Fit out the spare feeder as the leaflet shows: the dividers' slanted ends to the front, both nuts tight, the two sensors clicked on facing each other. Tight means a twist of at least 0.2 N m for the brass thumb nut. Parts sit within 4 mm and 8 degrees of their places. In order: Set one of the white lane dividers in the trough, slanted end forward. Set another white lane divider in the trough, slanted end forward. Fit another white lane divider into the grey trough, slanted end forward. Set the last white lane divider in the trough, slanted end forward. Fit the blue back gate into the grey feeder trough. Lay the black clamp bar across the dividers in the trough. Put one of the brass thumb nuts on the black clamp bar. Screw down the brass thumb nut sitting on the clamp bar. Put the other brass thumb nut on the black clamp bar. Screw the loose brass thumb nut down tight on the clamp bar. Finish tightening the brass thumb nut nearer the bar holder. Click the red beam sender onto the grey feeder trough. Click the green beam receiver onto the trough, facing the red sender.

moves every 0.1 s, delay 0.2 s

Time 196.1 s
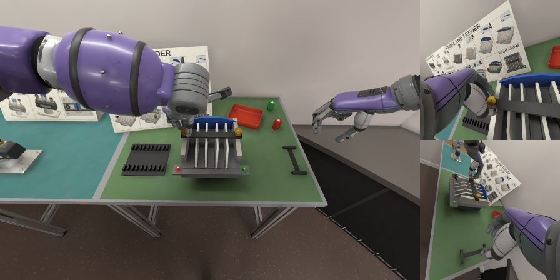C549 R578577321500600500424500565035t515521625i524572625m506572625r490540566e626526240 L481588335501600501559500419023t515472624i524435625m507434625r490460566e423520298 E500550

L500501500500529501500t500497499i500502499m500502499
L500501500500549500500t501490497i499504498m500505498r500500498e462493482
L499500499499557500500t501483495i499506497m500508497r500500497
L499500499500558500500t500482495i499506498
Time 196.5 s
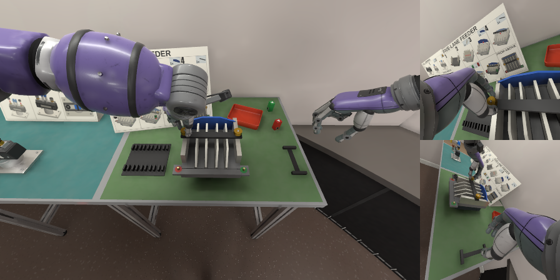C549 R578577322500600500424500565035t515521625i524572625m506572625r490540566e626526239 L481589335500600500540500408020t515472624i524438625m506436625r490460566e422520297 E500550

L499500500500554500500t499484495i499507498m499508497r500500497e463499475
L499500500500549499500r500500497e477490481
L499500500500544499500
L499499501500537499500r500500497
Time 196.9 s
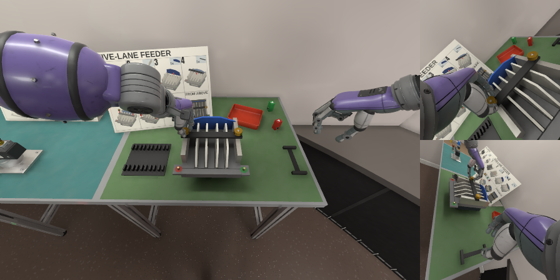C549 R578577321500600500424500565035t515521625i524572625m506572625r490540566e626525240 L481588335499600499460499408017t517469624i524438625m506436625r490460562e405519287 E500550

L499499502500534499500
L499499502500532499500e501500501
L499499502500534500500t498485495r500499498
L500499502501535500500
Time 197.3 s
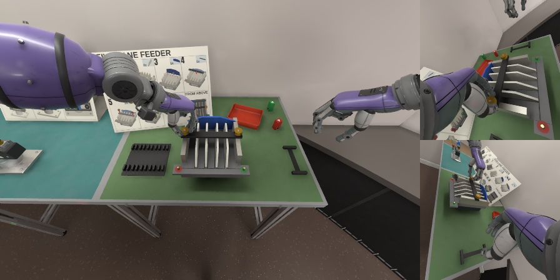C549 R578577321500600500424500565035t515521625i524572625m506572625r490540566e626526239 L481588334499600499418499443017t517469624i524439625m505436625r490460559e402516284 E500550

L500499502500536499500
L500499502500541499500t497485495r500499498e517521515
L501500502500551499500
L501500502500557500500e542514527
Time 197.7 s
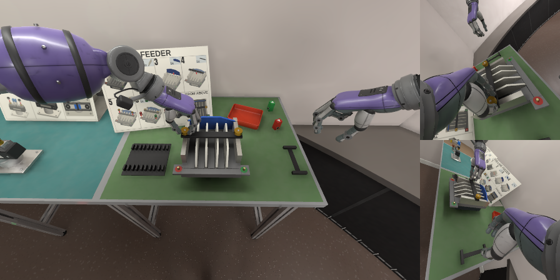C549 R578577321500600500424500565035t515521625i524572625m506572625r490540566e626526240 L481588335499600500400499493017t517469624i524439625m505436625r490459557e403523286 E500550

L501499502500559500500t496485495r500499499
L502499502500560500500e557504525
L502500500499560500500t495486496m501508497
L501499499500559501500e554499515
